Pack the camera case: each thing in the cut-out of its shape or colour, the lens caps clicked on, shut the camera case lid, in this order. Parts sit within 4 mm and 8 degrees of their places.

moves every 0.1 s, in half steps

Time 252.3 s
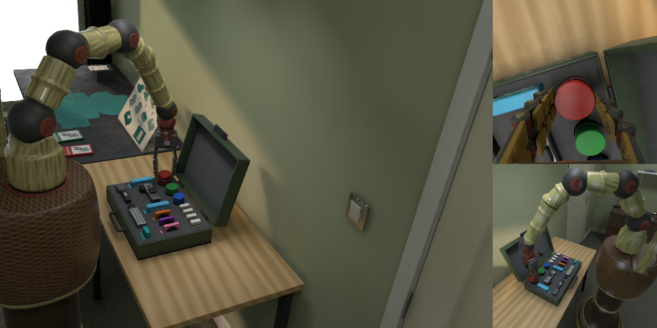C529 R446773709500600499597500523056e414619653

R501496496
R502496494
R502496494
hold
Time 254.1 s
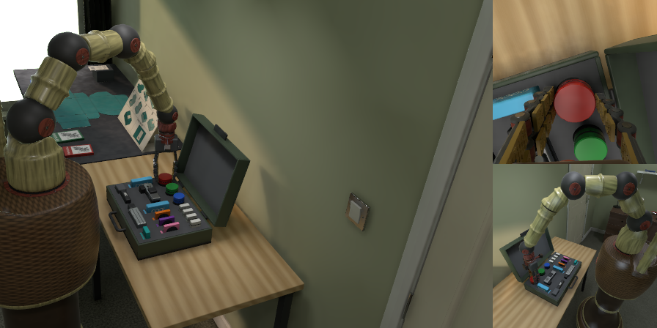C529 R447777709500600499598500522057e416623655

R499506496
R499502496501500498510
R499498496501500498509
R499496496
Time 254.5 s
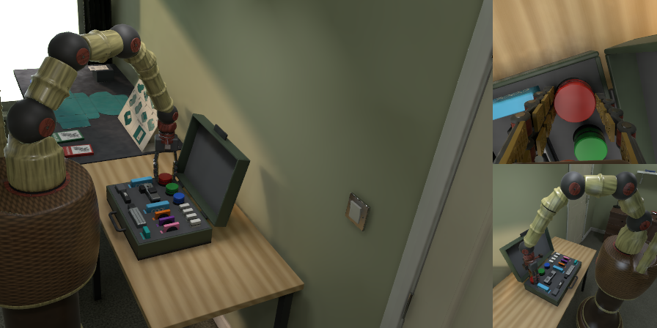C529 R447777709500600499598501522056e416623655

hold
hold
hold
R498494495500500500500
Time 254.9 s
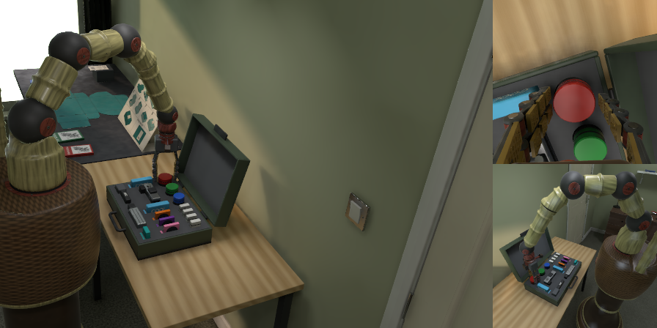C529 R447777709500600499598500522067e415622654

hold
hold
hold
hold
R501474498500500500466
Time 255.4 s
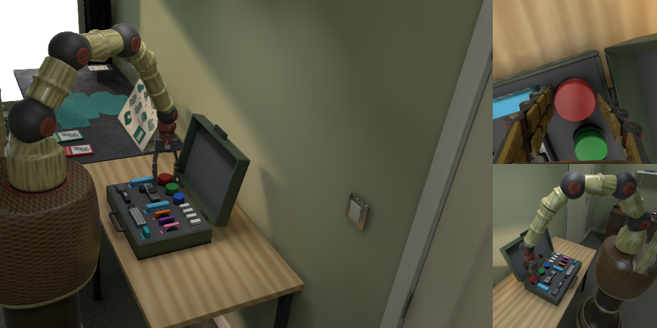C529 R447777709500600499598500522066e415622654

R501448498500498500500
R503414499499496497500
R502396494494494498500
R508382496491494497500
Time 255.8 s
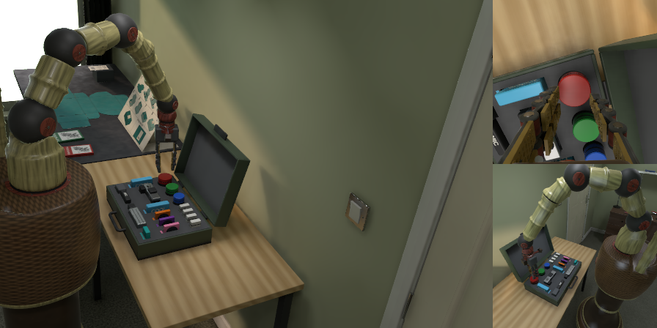C529 R447763709501600498597499525038e413612651

R514380496489492496500
R522382497489492496500
R527384496489490496500
R535384495489490496500
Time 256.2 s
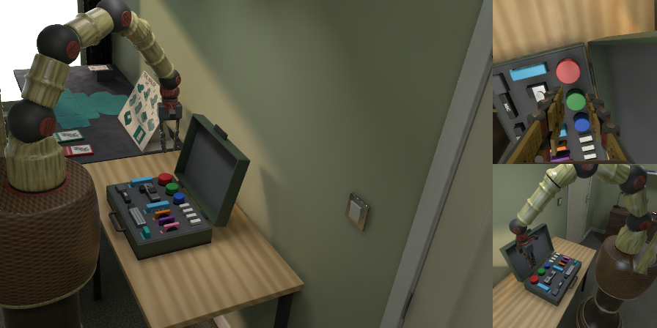C529 R451739708504599491595499530032e410600646

R544386494489490494500
R556392492489490494500
R566398491487490494500
R577408491487490494500
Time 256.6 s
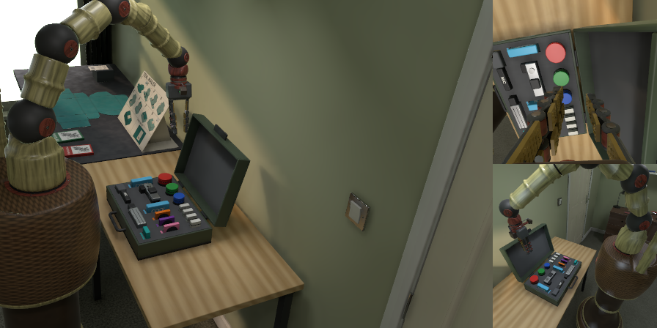C529 R462718708509598484593497537032e410592641

R586418489489490494500
R595428488490492492500
R598436487490492492500
R599450483492492493500
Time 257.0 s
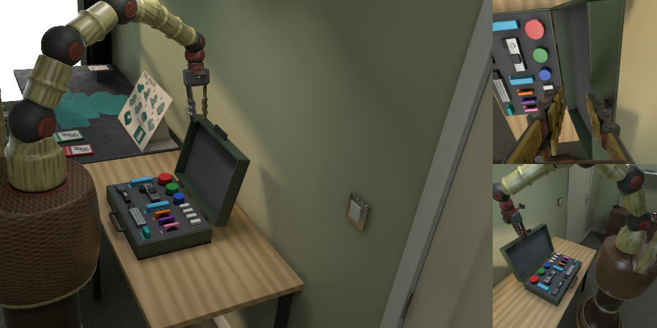C529 R481703706514596478590497543031e416593641

R593466481494492494500
R571500478495494496500
R545530480497496497500
R519548483497498497500
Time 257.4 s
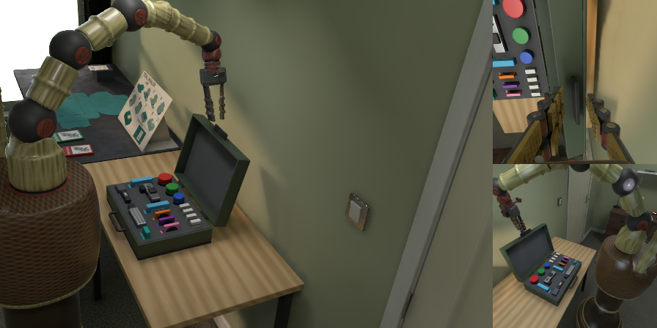C529 R496703703517595475588497547031e423597642

R502546488
R497526490
R498508493
hold
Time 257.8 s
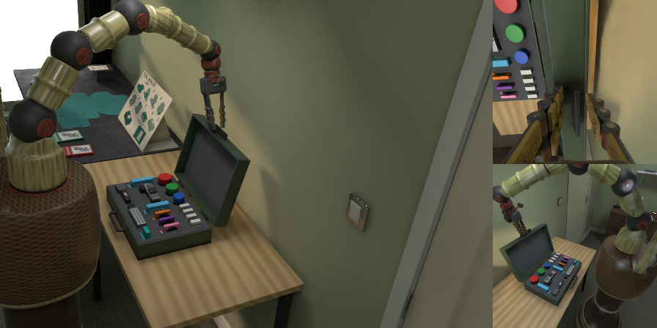C529 R496709702518595474588496547032e423600642

hold
hold
hold
R482492490500500494492
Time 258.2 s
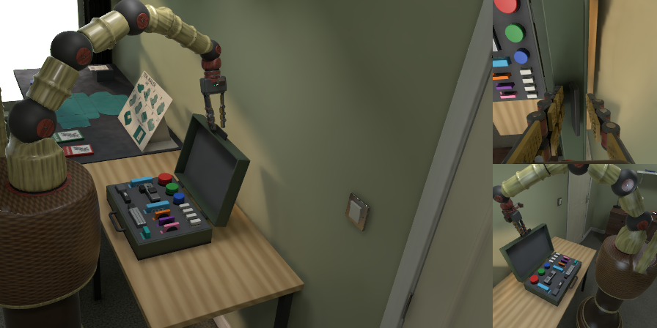C529 R497709701518595474588496547032e424600642

R467486480499500489500
R443478470498502480500
R425476459496502475500
R407480451493504470500
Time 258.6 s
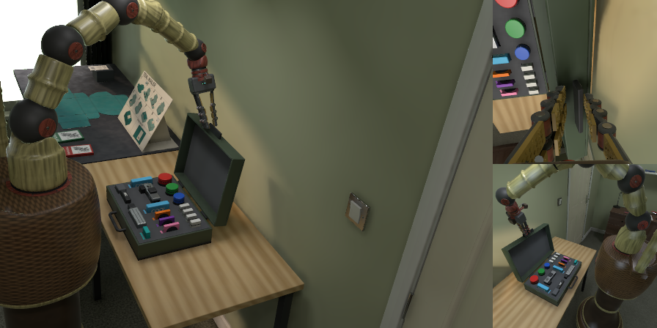C529 R489707698528592473587487547025e413591638

R398488446493506466500
R394498445493506466500
R394506445493508466500
R396514445495510466500
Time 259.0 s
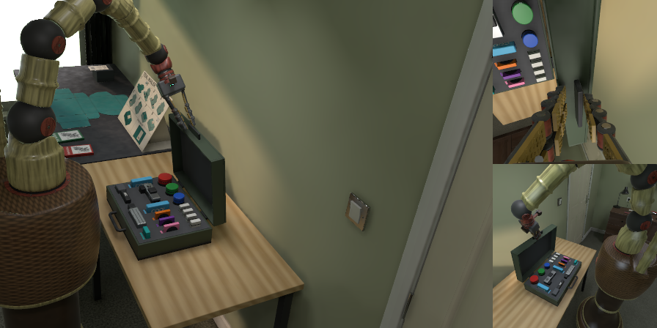C529 R466705687551580468583466545024e397583634

R398522446495510466500
R400530447495512466500
R402538447495512466500
R404546448497514467500
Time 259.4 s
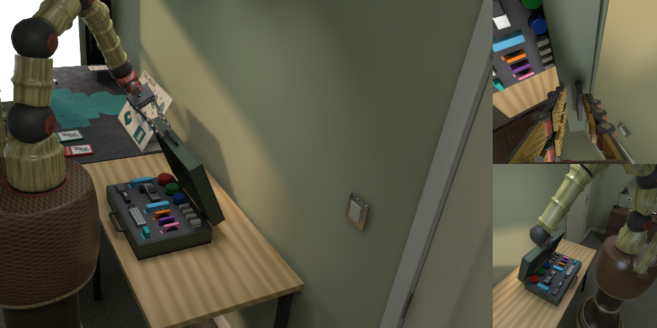C529 R446711677566564462575447541024e384586636

R408552449497514465491
R413560451497516465500
R418566455499516466500
R427570460503516467500
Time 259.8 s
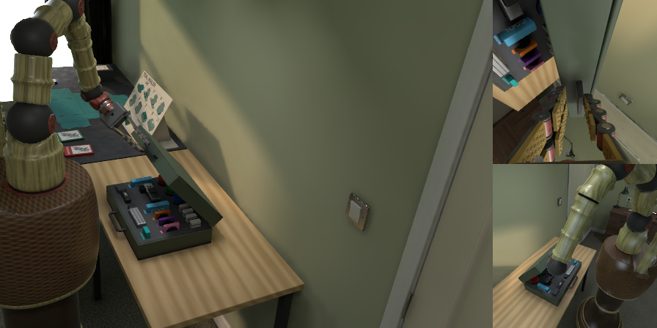C529 R428723668576545454563430535024e372600648

R435570463505516466500
R440570467506516464500
R443574468508516465500
R448578472510518465500
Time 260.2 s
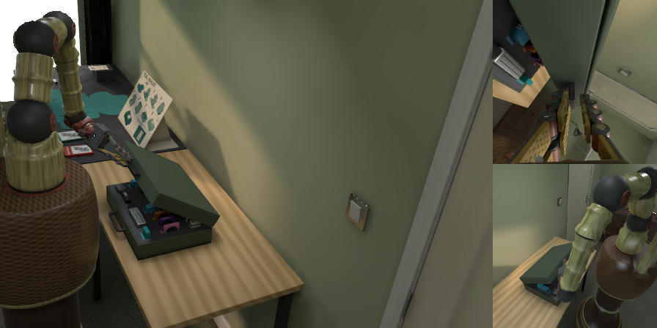C529 R415738661580527447546415526015e362622659

R454582474510518465500
R462586476509518467500
R465588478511518468500
R472586482513518469500
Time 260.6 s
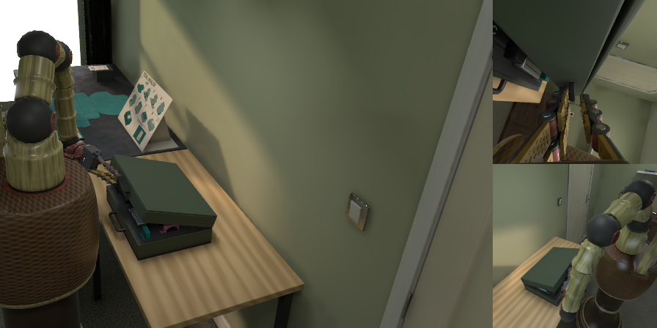C529 R406756657578511438526405516015e357648667

R477580486512516470500
R485566488512512477500
R490552492510510482500
R494538494508506488500
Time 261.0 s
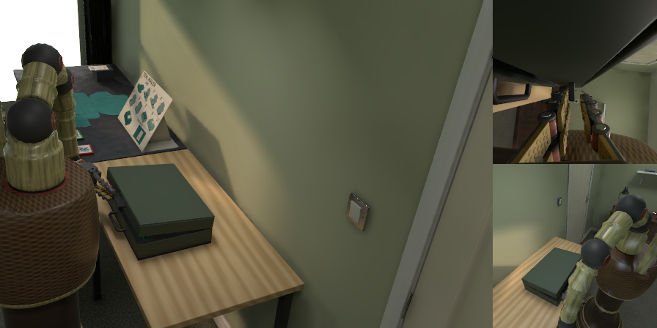C529 R403769655573503432511401507015e356669669

R496530494507502492500
R497522497506500494500
R499518497504500493500
R499516497504500495500e501536484
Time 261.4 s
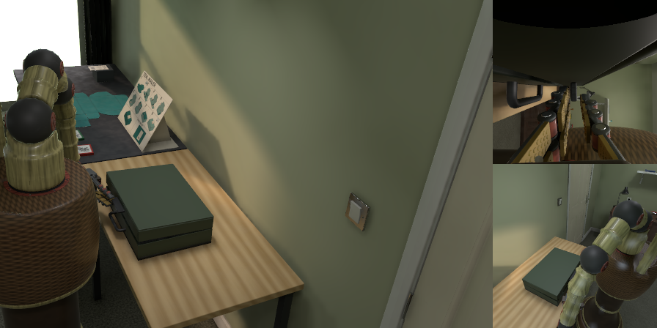C529 R402776655572501431504400503015e356676669

R499514496504498495500
R499514497504498495500
R499514497504500495500
R499516497
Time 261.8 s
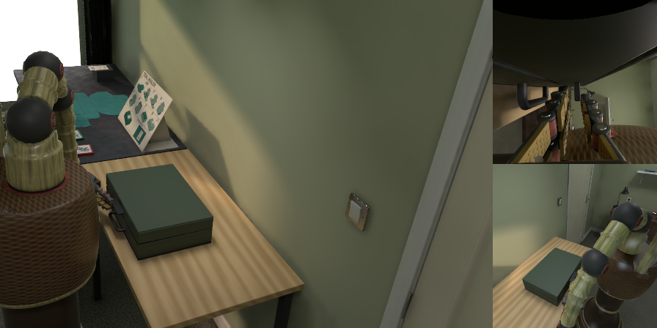C529 R402780655572499431499400501015e356682666

R499512497503500497500
hold
R499506496
hold
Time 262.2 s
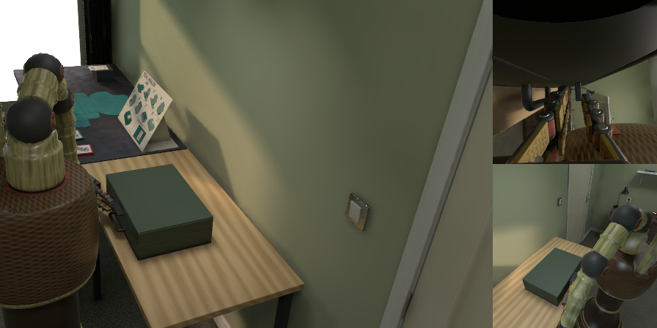C529 R401781655572497431497400500018e356684666

hold
R499504496501500503506
R496500501503500503517
R487490506
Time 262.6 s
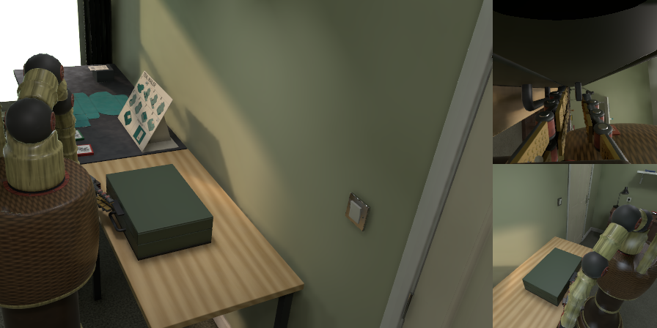C529 R401781655572497431496400501018e356684666

R470486519
R447490537
R444486540
R455472531
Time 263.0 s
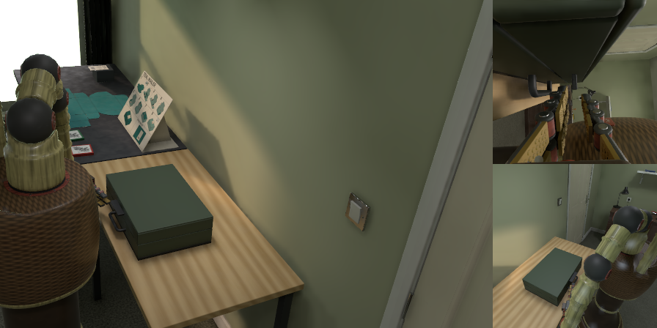C529 R393779661573499431498400499022e351683667

R475446519500500500540
R487422508500502500540
R492404504500502500540
R493398502500502500540
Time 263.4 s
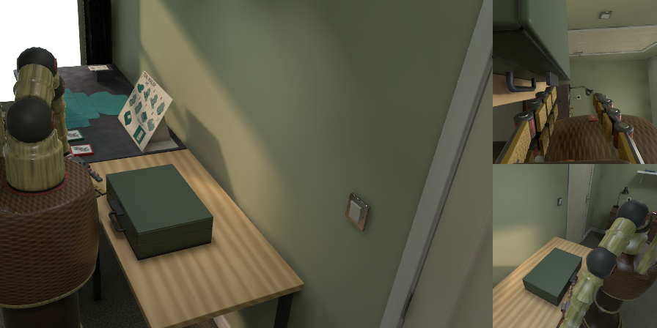C529 R389766664572499431498400499056e348671668

R493396502498500499540
R492396504498500499540
R492398504499500497540
R492400504501502498540
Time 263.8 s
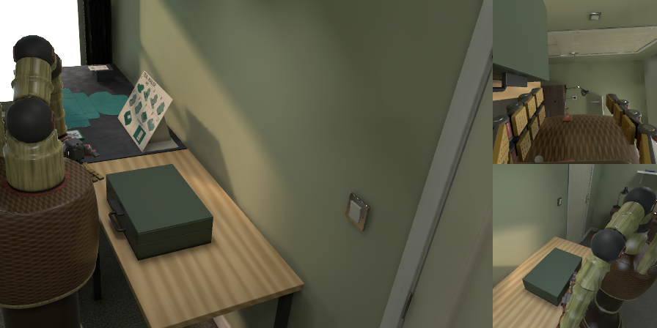C529 R388745665573499431498400499092e348652666

R493412502501502498540
R496430501
R496456499498500499500
hold
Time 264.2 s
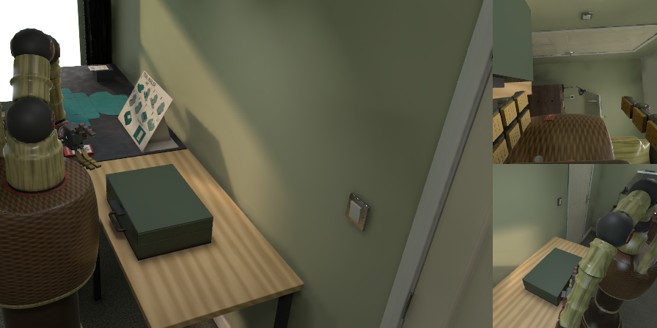C529 R387732666572500431498400499122e348639664

R499494497
hold
hold
hold
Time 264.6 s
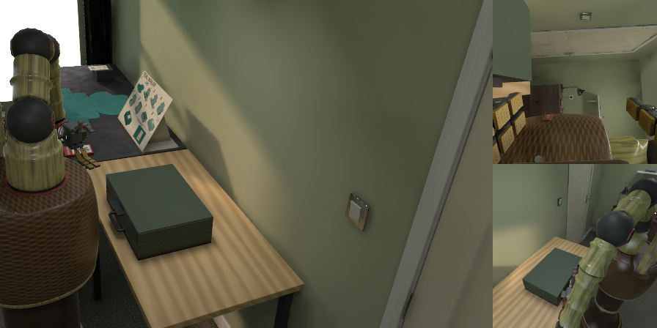C529 R387731666572499431498400500132e348639664

hold
hold
hold
hold
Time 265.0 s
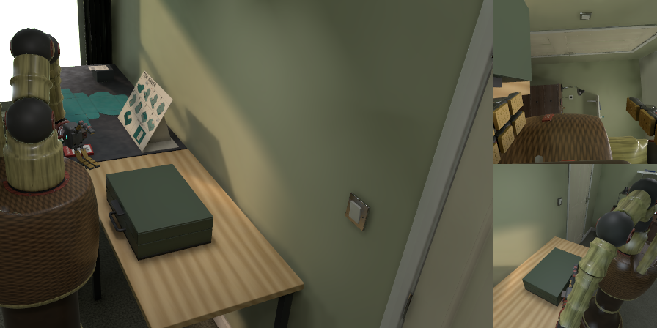C529 R387731666572499431498400500132e348639664

hold
hold
hold
hold
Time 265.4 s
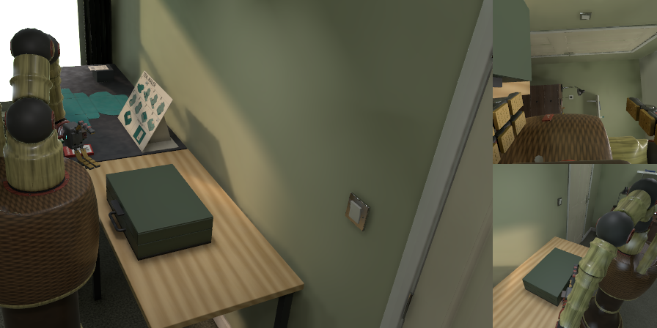C529 R387731666572499431498400500132e348639664

done
